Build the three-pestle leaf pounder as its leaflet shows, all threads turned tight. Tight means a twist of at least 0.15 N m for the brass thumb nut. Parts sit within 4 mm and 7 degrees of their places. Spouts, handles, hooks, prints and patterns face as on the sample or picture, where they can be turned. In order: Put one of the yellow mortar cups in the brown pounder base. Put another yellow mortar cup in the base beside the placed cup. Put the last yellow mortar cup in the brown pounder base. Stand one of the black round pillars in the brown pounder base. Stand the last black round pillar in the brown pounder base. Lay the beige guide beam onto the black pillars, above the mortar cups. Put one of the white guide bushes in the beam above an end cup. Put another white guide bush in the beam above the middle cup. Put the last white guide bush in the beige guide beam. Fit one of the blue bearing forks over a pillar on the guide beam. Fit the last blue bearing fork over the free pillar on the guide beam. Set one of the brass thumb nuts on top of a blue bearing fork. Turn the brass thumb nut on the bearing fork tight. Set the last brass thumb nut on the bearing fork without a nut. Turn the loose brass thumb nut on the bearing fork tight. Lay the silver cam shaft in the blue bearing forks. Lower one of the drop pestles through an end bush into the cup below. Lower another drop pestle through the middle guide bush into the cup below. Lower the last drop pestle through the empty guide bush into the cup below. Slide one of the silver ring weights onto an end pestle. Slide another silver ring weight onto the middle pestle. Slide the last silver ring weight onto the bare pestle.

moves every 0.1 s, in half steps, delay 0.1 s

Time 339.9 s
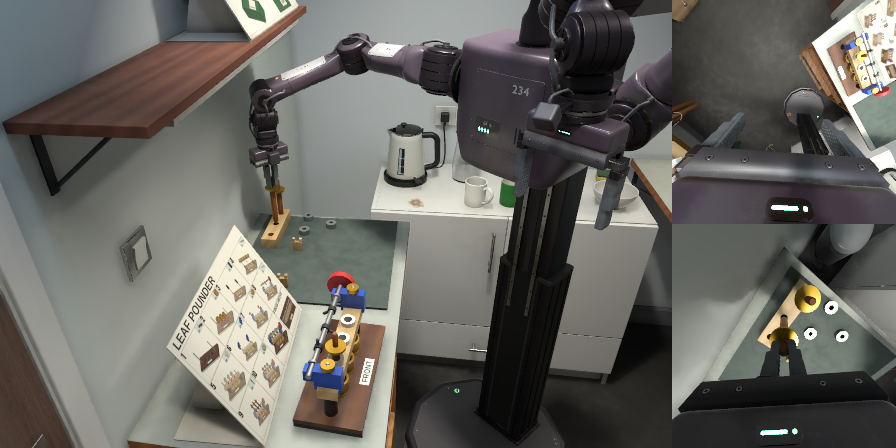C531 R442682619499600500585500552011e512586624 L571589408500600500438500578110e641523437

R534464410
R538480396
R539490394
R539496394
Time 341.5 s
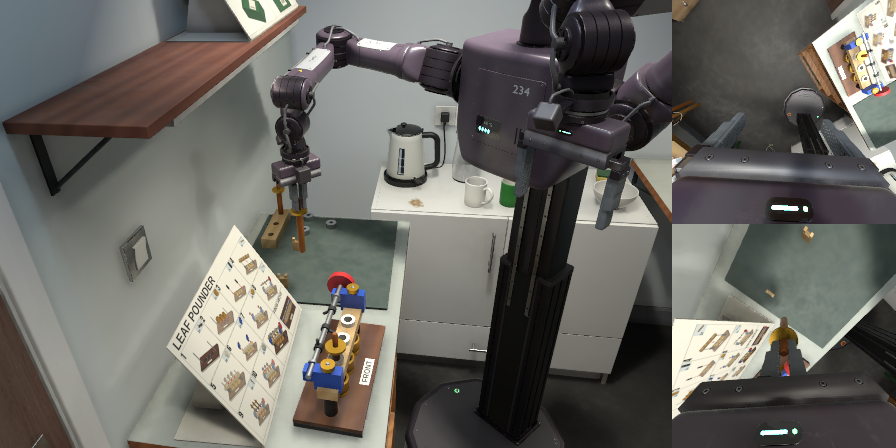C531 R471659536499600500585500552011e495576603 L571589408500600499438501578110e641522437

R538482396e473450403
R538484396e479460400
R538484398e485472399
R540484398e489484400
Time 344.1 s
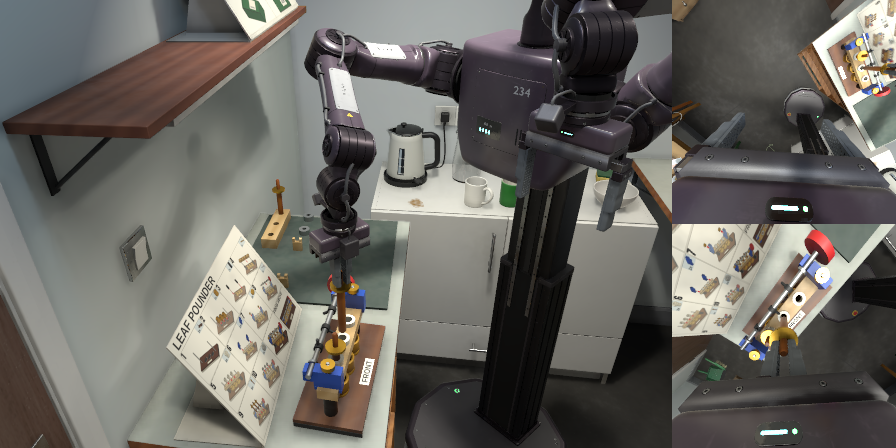C531 R495662464500600501585500552011e494565534 L571590407500600500438500578110e642522437

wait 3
R499506506
R499516506498500500500
R499520506
R501518504
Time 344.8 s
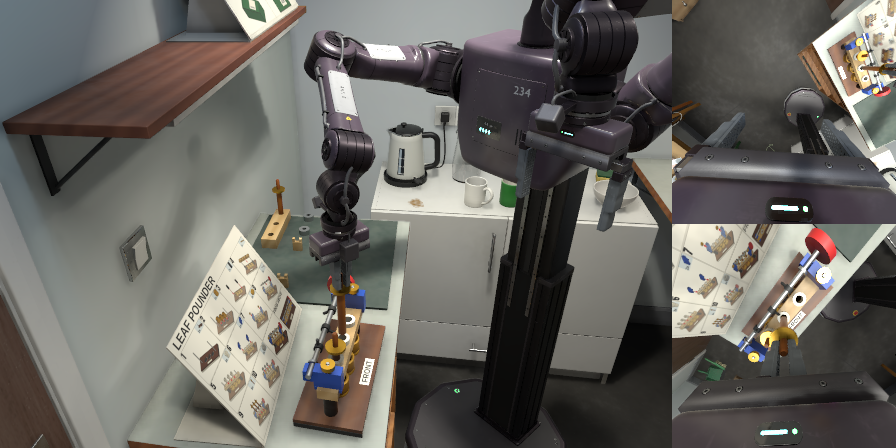C531 R495665465500600500585500552011e494566534 L571590407500600500438500578110e642522437

R502514502
R502512502
R502510502
R501508504
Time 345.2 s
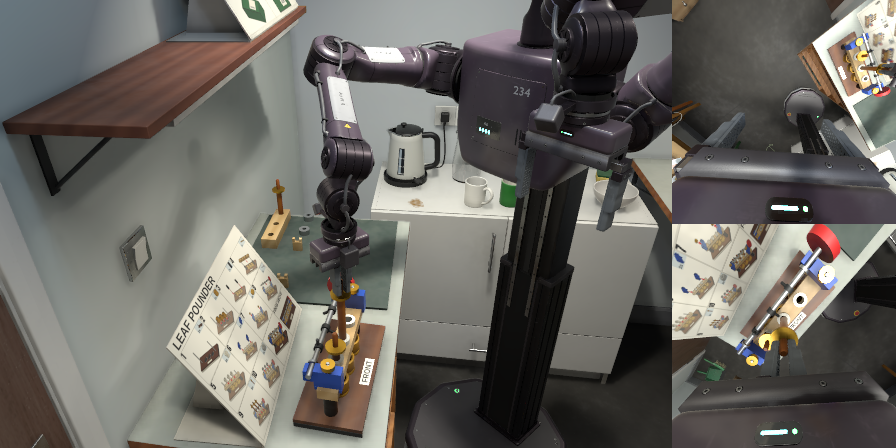C531 R495668465500600500585500552011e493569534 L571590407500600500438500578110e642522437

R499504504
hold
hold
R502498502
R502500502
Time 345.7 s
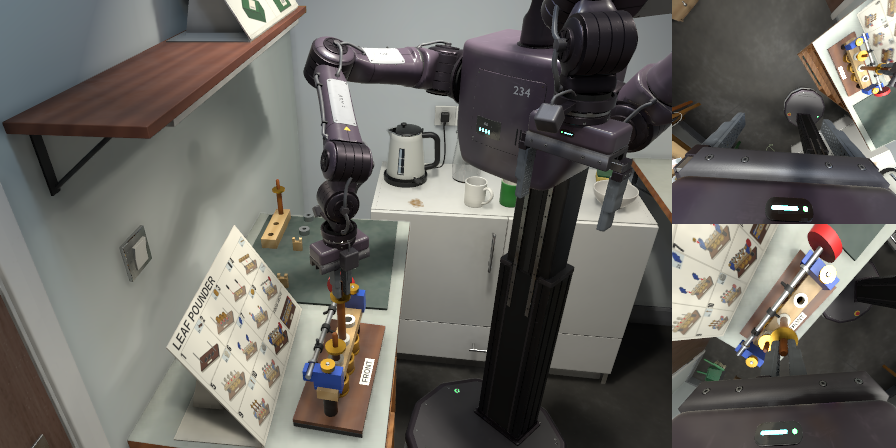C531 R495669465500600500585500552011e493569534 L571590407500600500438500578110e642522437

R501510504
R501522504
R501542504
R502558502e505532480
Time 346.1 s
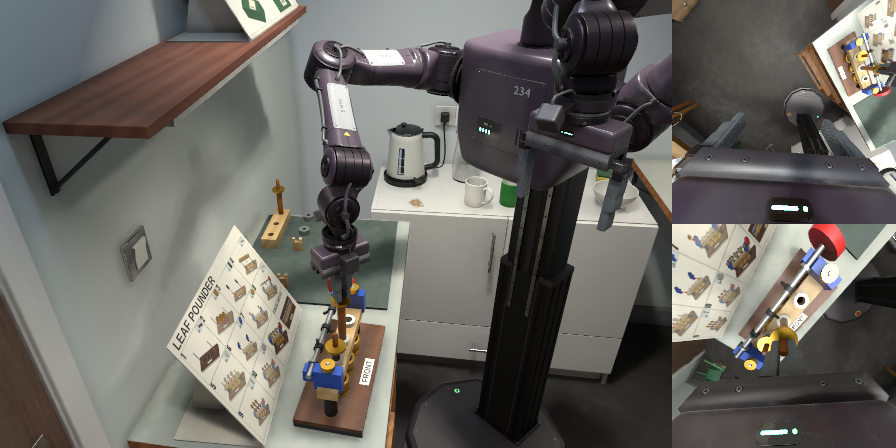C531 R495673465500600500585500552011e493571533 L571589407500600500438500578110e642522437

R502564502e507532479
R500556502
R501542504
R501530504
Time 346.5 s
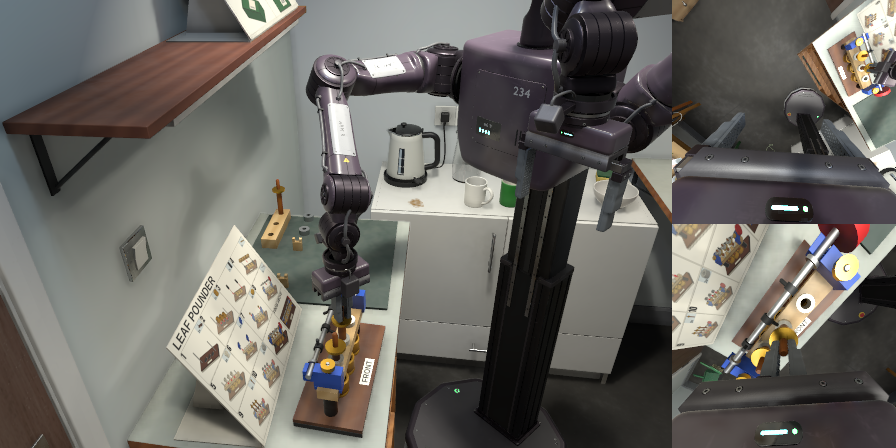C531 R495686465500600500585500552011e494578530 L571590407500600500438500578110e642523437

R501518504
R501512504
hold
hold
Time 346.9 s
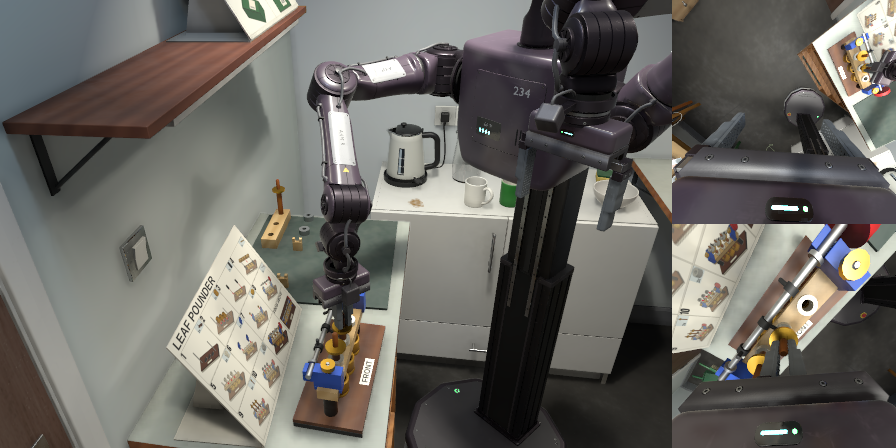C531 R495691465500600500585500552011e494581529 L571589407500600500438500578110e642523437

hold
R500498502500500500512
hold
hold
R501498504
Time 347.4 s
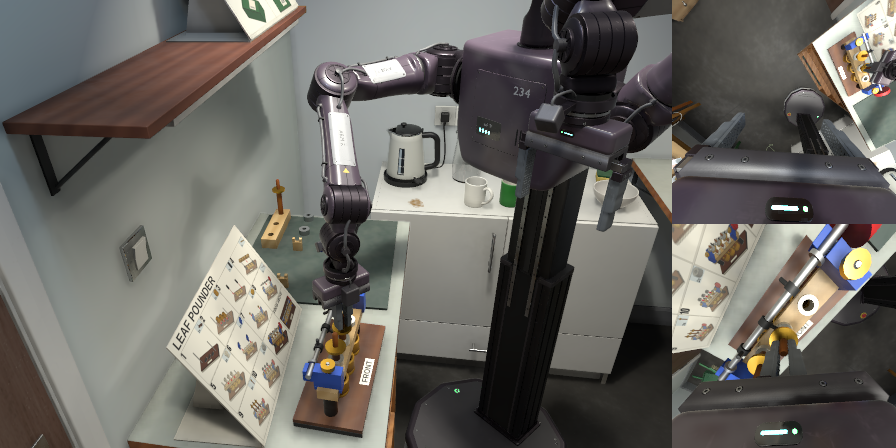C531 R495691465500600500585500552011e494581529 L571590407500600500438500578110e642523437

hold
hold
hold
hold
R501488504500500500510
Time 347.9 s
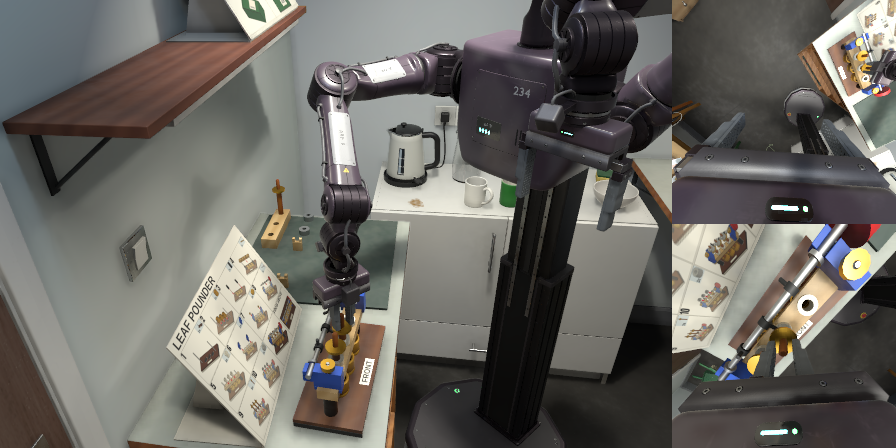C531 R495691465500600500585500552023e494581529 L571589407500600500438500578110e642523437

R501474504
R499450508
R495436520
R484450556
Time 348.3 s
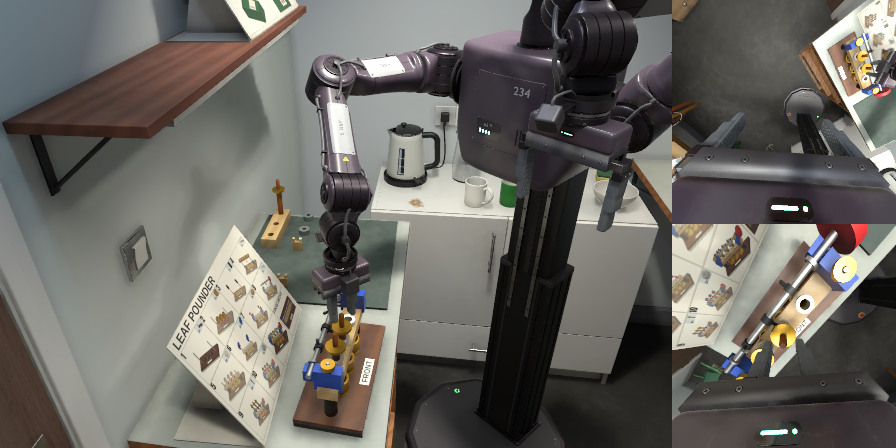C531 R495683466500600500585500553033e494578531 L571590407500600500438500578110e642523437

R475474592e471472577 L501498506
R469490609e474478585
R469494609
R469496607
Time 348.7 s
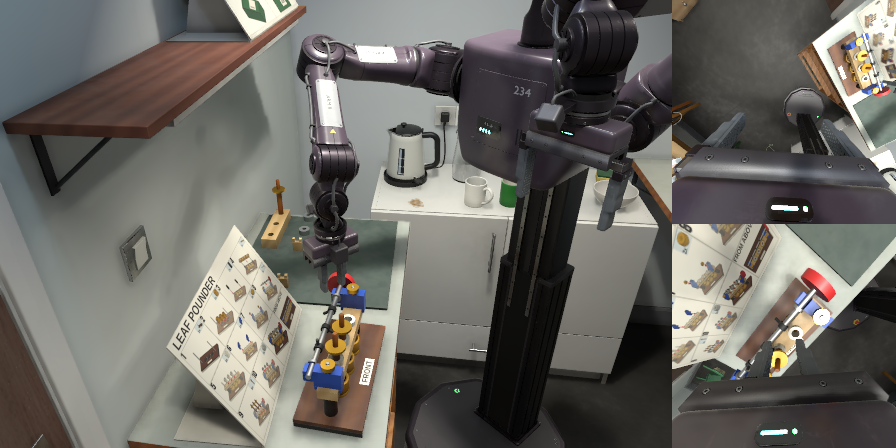C531 R489677485499600500585501552033e488571547 L571590407500600500438500578110e642522437

R470494605
R472496605e496508604
R471496607e504516605
R471496607e512524607
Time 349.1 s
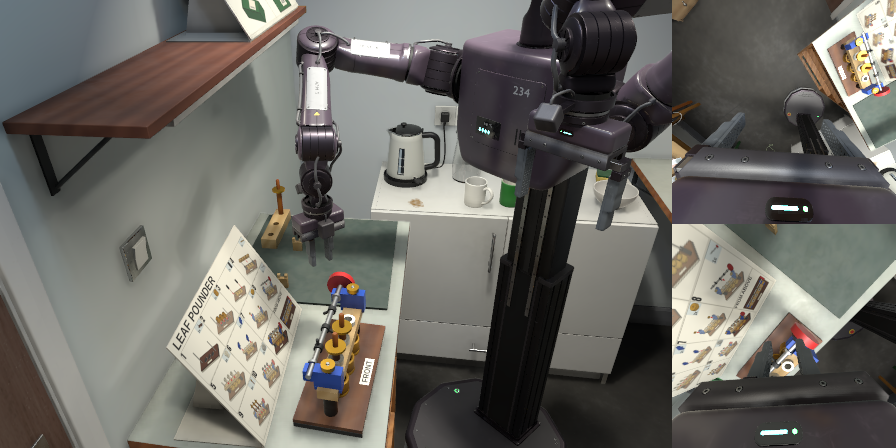C531 R482677508500600500585500552033e486571570 L571590407500600500438500578110e642523437

R469496607e518524601
R469498607
R472498605
R474500605e541528586
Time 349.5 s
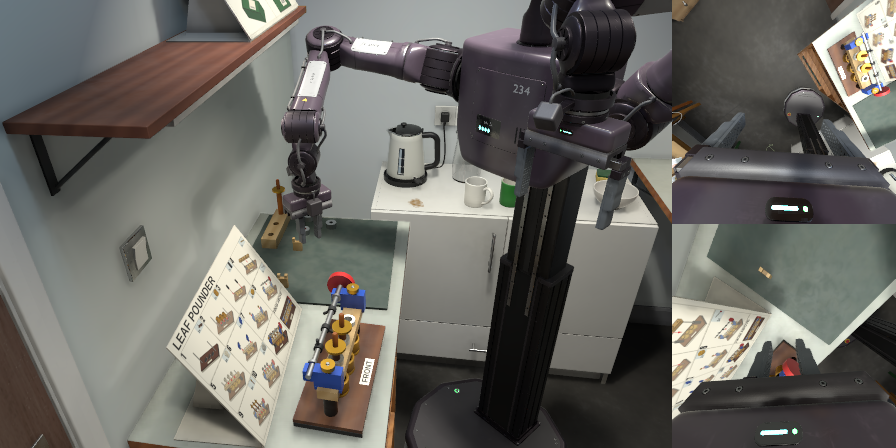C531 R475676531500600500585500552033e490575594 L571589408500600500438500578110e642522437

R472498605
R471500607
R470498605
R472500605
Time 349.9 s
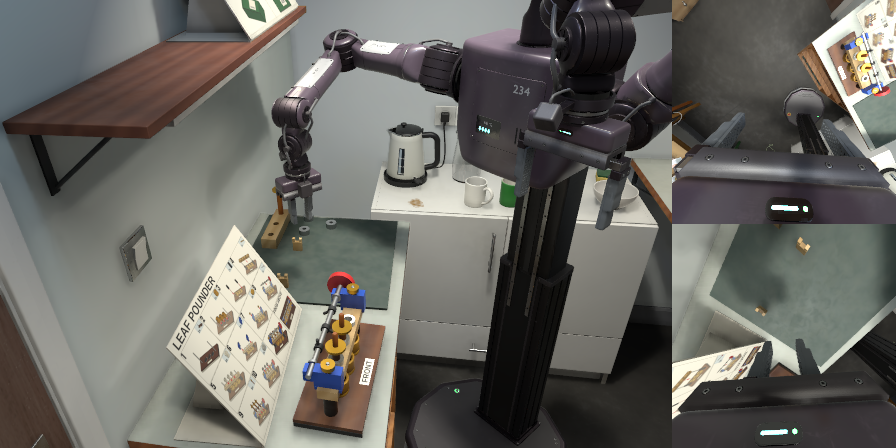C531 R468676555500600500585500552033e501581613 L571589408500600500438500578110e642522437

R472502603
R472502603
R472502603
R472502603
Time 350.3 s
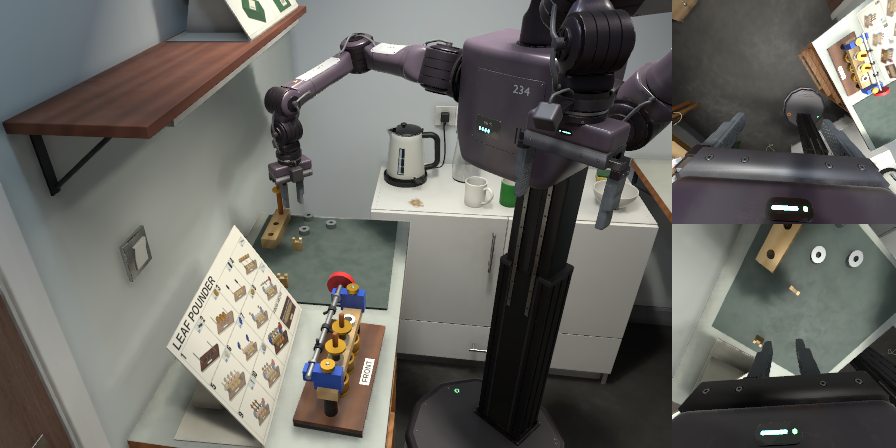C531 R461677578500600500585500552033e512586625 L571589408500600500438500578110e641522437

R472502603
R472502603
R472504605
R472504603
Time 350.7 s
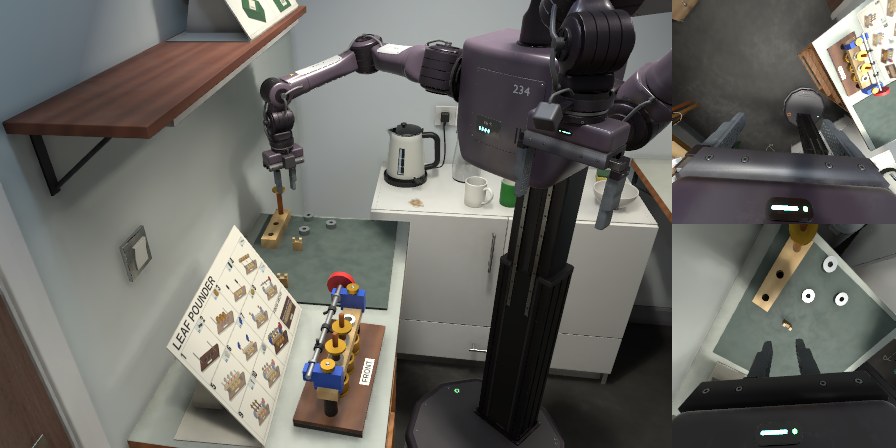C531 R454678601500600500585500552033e519588629 L571589408500600500438500578110e641522437

R472504603
R472504599
R475506592
R479504578
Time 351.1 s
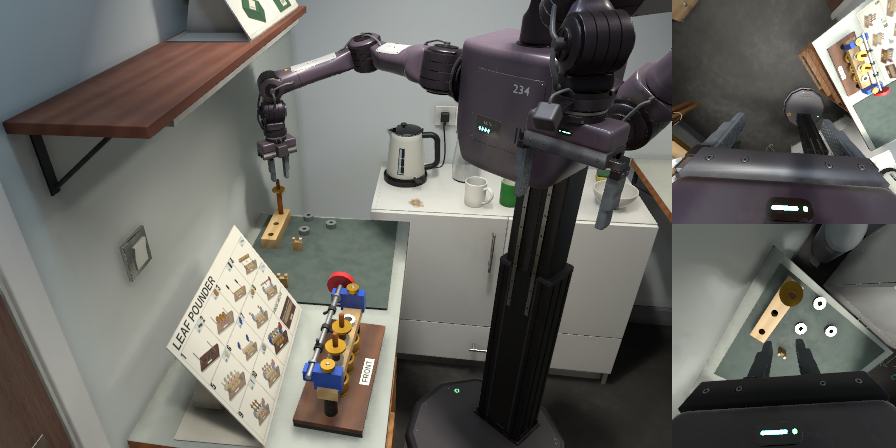C531 R447680624500600499585500552033e518587629 L571589408500600500438500578110e641522437

R483504562
R490508543
R496512528
R498510516
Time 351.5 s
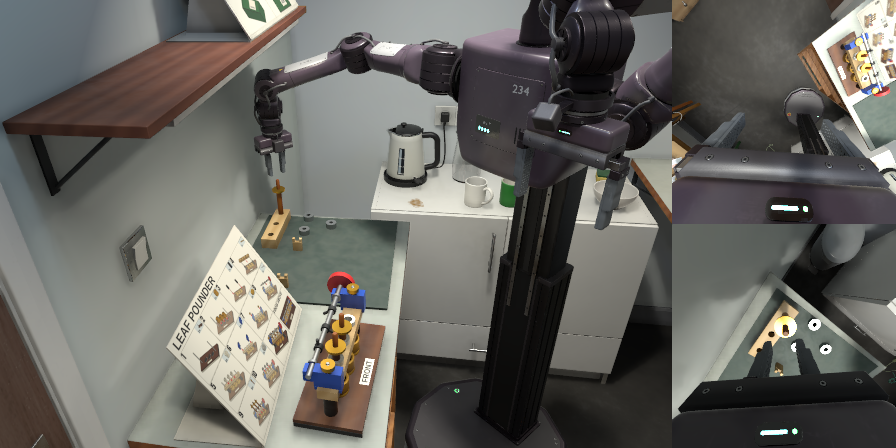C531 R444682636500600500585500553033e513586625 L571589408500600500438500578110e641522436

R501508506
R504504503500500500500
hold
hold
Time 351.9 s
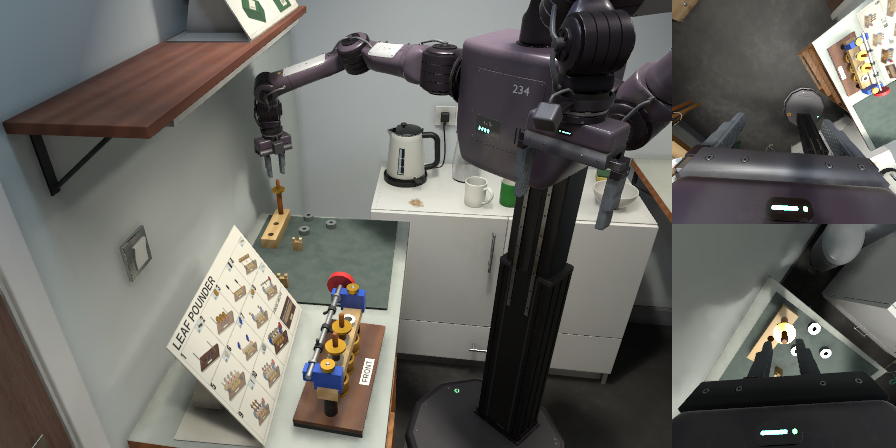C531 R443684638500600500585500553033e511586624 L571589408500600500438500578110e641522436

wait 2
R505498497
R507496495
R507496495
hold
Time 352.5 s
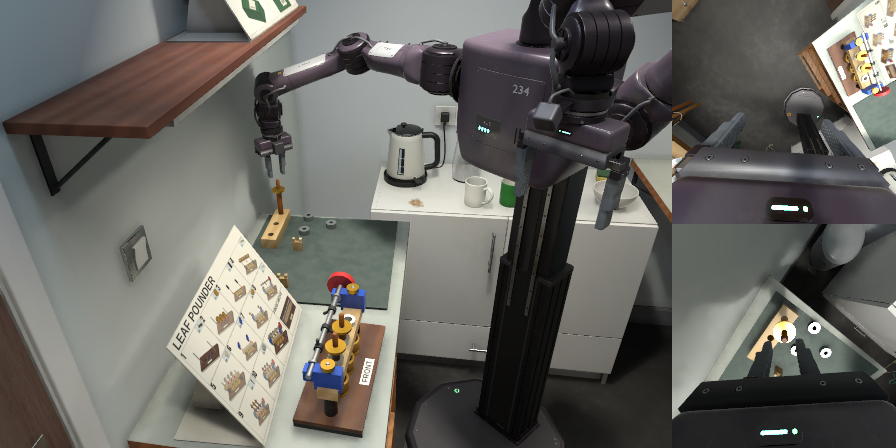C531 R444684637500600500585500553033e511586624 L571589408500600500438500578110e641522437

hold
R504506499
R504518499
R506530499
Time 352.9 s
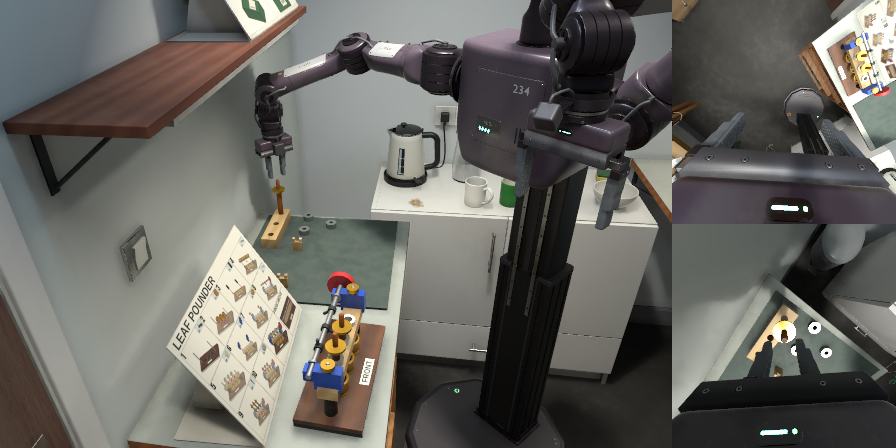C531 R444685637500600500585500552033e512586624 L571589408500600500438500578110e641522437

R504538499
R504534499
R504526501
R504516501
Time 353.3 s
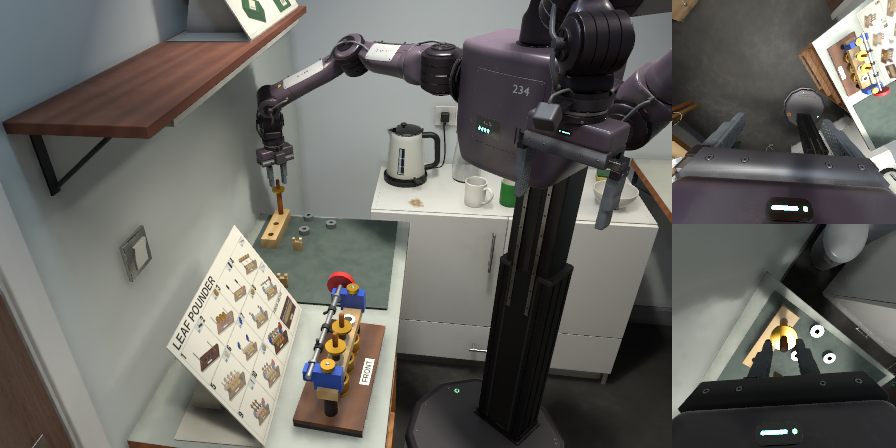C531 R444693637500600500585500553033e509587622 L571589408500600500438500578110e641522437

R504508501
R504504499
hold
hold
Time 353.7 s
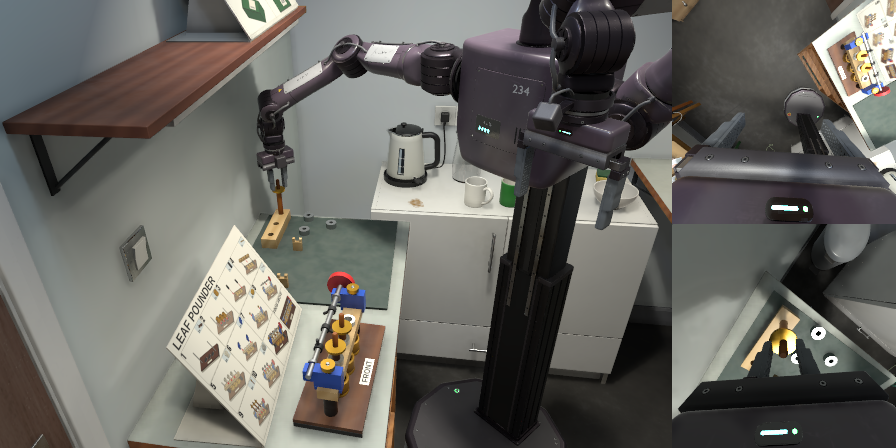C531 R444695637500600500585500553033e508587621 L571589408500600500438500578110e641522437

hold
R502496498502500500475
hold
hold
hold
